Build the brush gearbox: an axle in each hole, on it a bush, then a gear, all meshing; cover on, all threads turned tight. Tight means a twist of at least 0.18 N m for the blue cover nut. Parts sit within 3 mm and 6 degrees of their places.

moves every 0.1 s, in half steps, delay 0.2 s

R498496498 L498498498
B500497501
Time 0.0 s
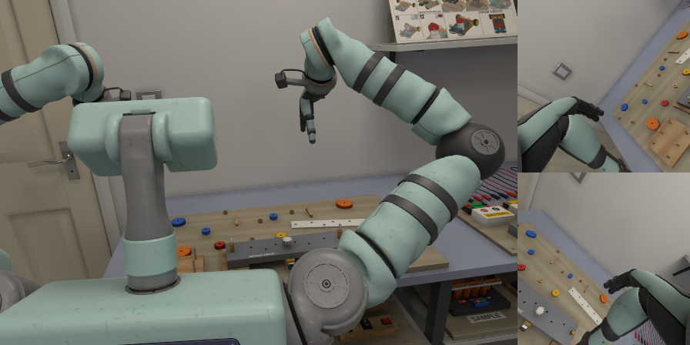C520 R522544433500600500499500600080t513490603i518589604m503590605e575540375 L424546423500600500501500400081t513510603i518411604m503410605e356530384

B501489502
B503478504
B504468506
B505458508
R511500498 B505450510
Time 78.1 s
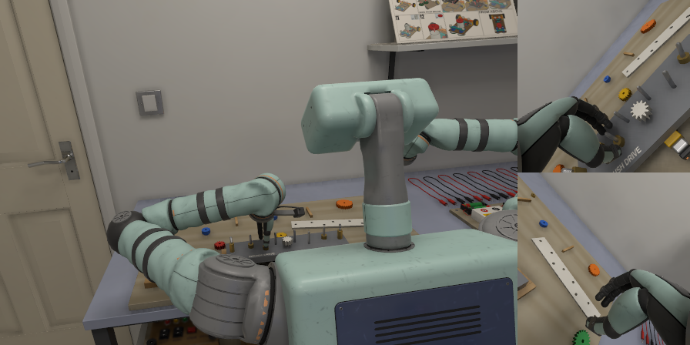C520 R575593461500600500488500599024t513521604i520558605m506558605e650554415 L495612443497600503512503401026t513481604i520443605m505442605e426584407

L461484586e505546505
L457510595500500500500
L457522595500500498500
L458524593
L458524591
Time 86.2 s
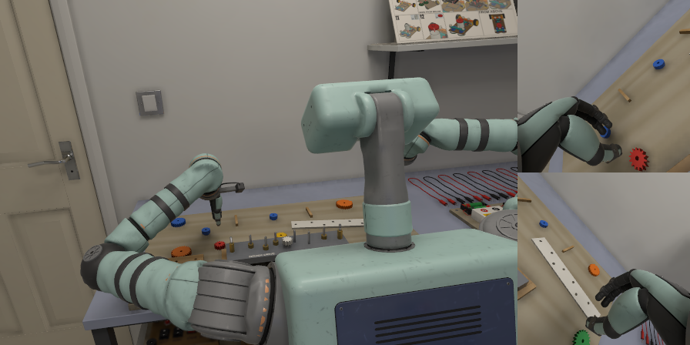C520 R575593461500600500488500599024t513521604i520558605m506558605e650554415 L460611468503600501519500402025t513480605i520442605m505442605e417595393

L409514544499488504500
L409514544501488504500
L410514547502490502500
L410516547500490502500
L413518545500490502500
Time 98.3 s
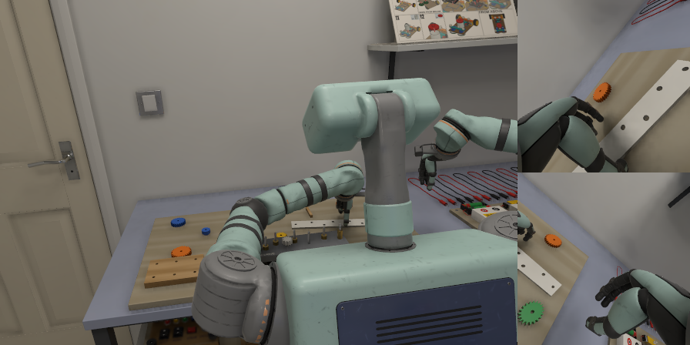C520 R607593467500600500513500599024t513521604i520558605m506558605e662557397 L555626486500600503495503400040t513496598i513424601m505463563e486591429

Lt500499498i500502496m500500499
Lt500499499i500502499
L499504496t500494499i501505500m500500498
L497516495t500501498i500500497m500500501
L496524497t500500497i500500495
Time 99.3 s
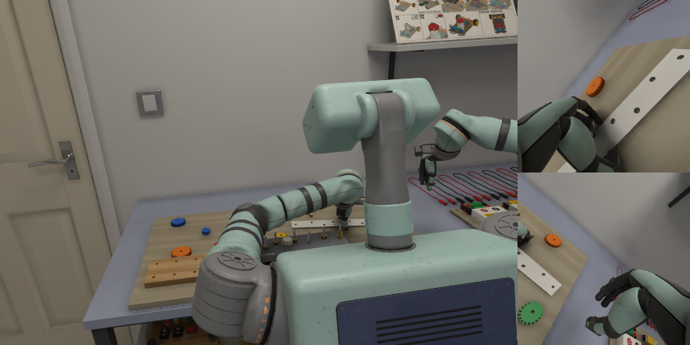C520 R607593467500600500513500599024t513521604i520558605m506558605e662557397 L555632485500600503496503400028t513489591i513433591m505463562e486595429

hold
Li500499500
Lt500498500i500503499
Lt500494499i501507498m500500497
Lt501490498i502512496
Lt501490498
L498496500500500498500t501489498i502511497m500500497
L498490500499500494500
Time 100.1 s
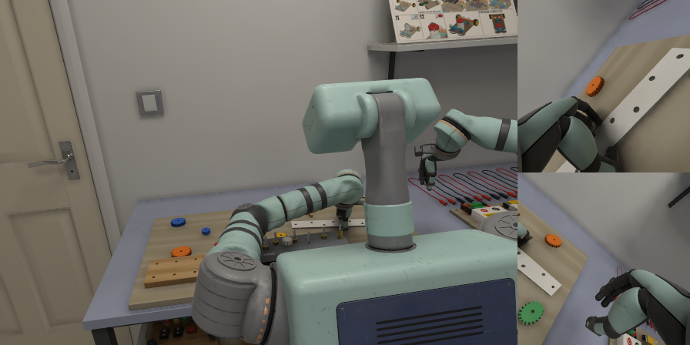C520 R607593467500600500513500599024t513521604i520558605m506558605e662557397 L555632485500600503496503400023t513486590i514438591m505463560e486595429

L496482499500500492500m500500497
L496472497500500492500m500500497
L491462496499504494500
L480452500500508498500
L464456505500516500500m500500498
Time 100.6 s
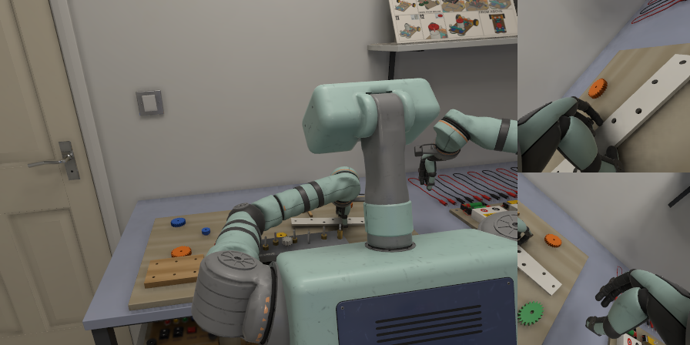C520 R607593468500600500513500599024t513521604i520558605m506558605e662557397 L555629485505600503496503400023t513485591i514438592m505463556e484594429

L449468510500528500500
L436482511500536500500
L432488510500538500500
L432490510500536500500m500499499
L434492511500536500500
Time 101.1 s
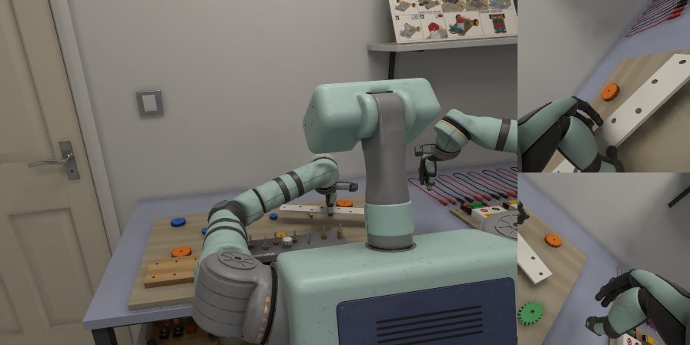C520 R607593467500600500513500599024t513521604i520558605m506558605e662557397 L545621487507600502476503403022t514485591i514438592m505463554e471593429

L434494511500536500500
L432494510500536500500
L432494510500538500500
L434494511500538500500
L434494511500536500500
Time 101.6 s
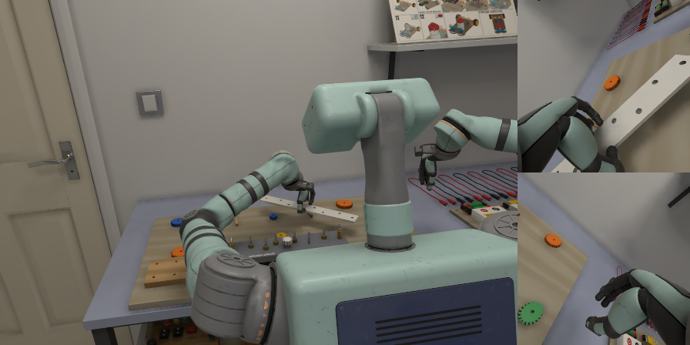C520 R607593467500600500513500599024t513521604i520558605m506558605e663557397 L527619490507600499444503417023t514485591i514438592m505462553e456596425

L434492511500536500500
L432494510500538502500
L434494511500538502500
L434496511502536500500
L434498511502536500500
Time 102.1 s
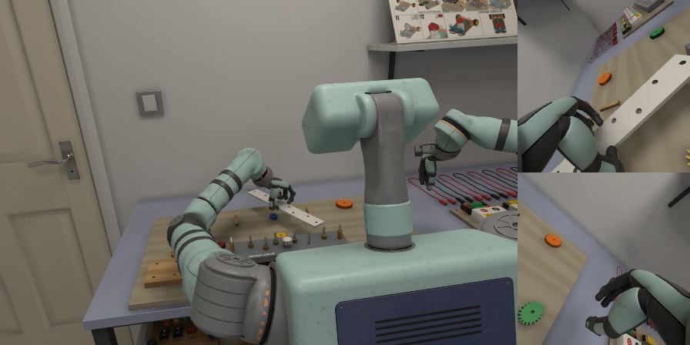C520 R607593467500600500513500599024t513521604i520558605m506558605e663557397 L508618494506600497418503442023t514485591i514438592m505462553e451596422

L437506509500536502500
L441516510500536502500
L454528507500530502500
L476536499500516502500
L491528496502506502500
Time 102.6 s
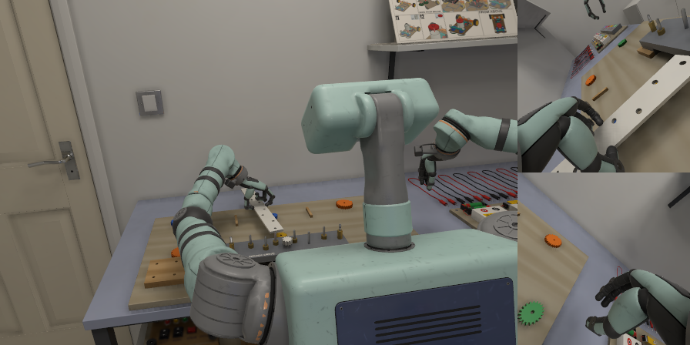C520 R607593467500600500513500599024t513521604i520558605m506558605e663557397 L491621497505600495404504474023t514485591i514438592m505462553e456591425

L497510495
hold
hold
hold
L499498496
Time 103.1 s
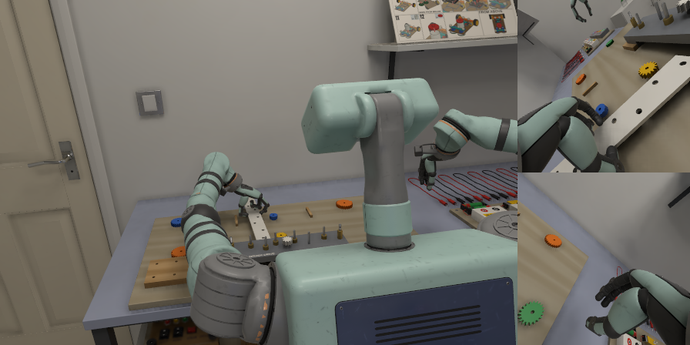C520 R607593467500600500513500599024t513521604i520558605m506558605e663557397 L487627498504600495402503481023t514485591i514438592m505462553e459592426

L500500492
L499504487498500498500
L498510481499498496500
L497514475
L498512473498500498500
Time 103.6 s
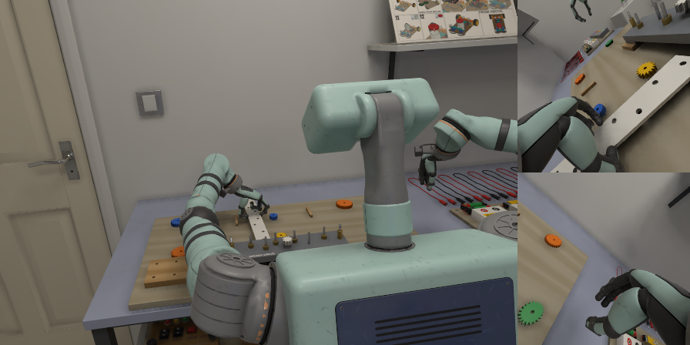C520 R607593467500600500513500599024t513521604i520558605m506558605e663557397 L488628497505600494402504481023t514485591i514438592m505462553e458593426

L499506473
L500502471
L500498469
L499496467
L500496463
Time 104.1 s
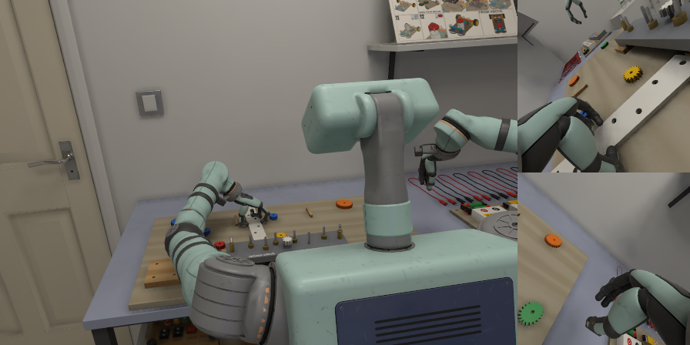C520 R607593467500600500513500599024t513521604i520558605m506558605e663557397 L488631490506600494402505481023t514485591i514438592m505462553e449600421

L500498459
L499498457
L499496457
L500496459
L500496459
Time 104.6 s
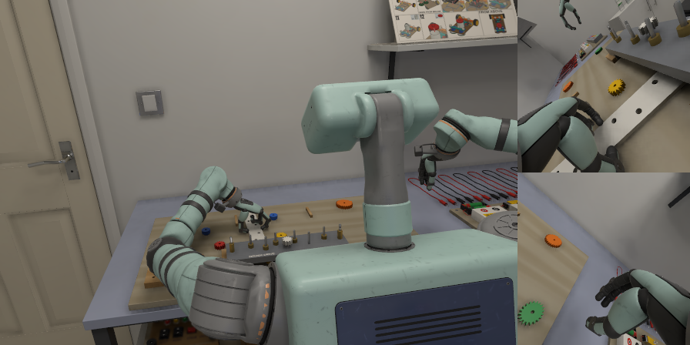C520 R607593467500600500513500599024t513521604i520558605m506558605e663557397 L488631480506600494402505481023t514485591i514438592m505462553e440605414

L500496459
L500498459
L502498460
L504496464
L502496472
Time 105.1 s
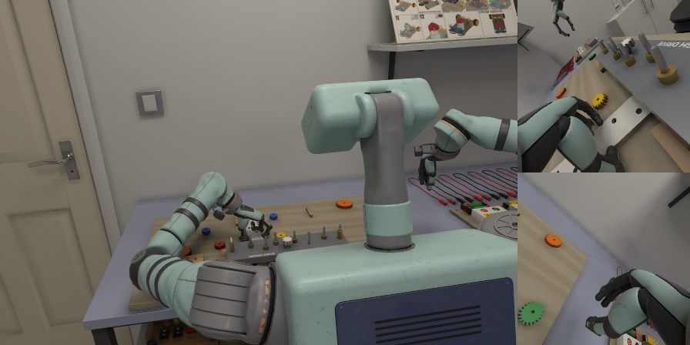C520 R607593467500600500513500599024t513521604i520558605m506558605e663557397 L488631469506600494402505481023t514485591i514438592m505462553e433608407

L500496482
L500498490
hold
hold
hold
